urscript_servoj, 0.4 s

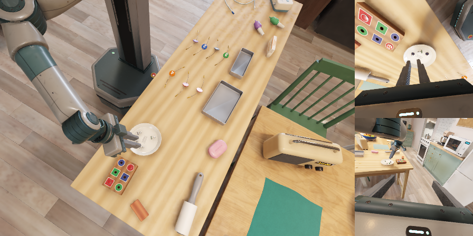R joints 37 27 -22 137 -119 77 3, 546 -31 275, 46 80 -39, 88 -48 7, 128. L joints 91 -13 106 82 61 65 82, 568 549 77, -31 32 -89, -64 -77 -6, 21. Torso joints 687. Camera 700 726 802, -38 -12 -92, -50 86 10
servoj([0.6520, 0.4741, -0.3911, 2.3901, -2.0787, 1.3490, 0.0498]) # right
rq_move(0) # right
servoj([1.5810, -0.2244, 1.8417, 1.4314, 1.0650, 1.1381, 1.4232]) # left
rq_move(214) # left
set_torso([0.687])

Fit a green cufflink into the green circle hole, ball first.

servoj([0.6508, 0.4745, -0.3908, 2.3902, -2.0790, 1.3480, 0.0489]) # right
servoj([1.4922, -0.2496, 1.8264, 1.4782, 1.0052, 1.0882, 1.3651]) # left
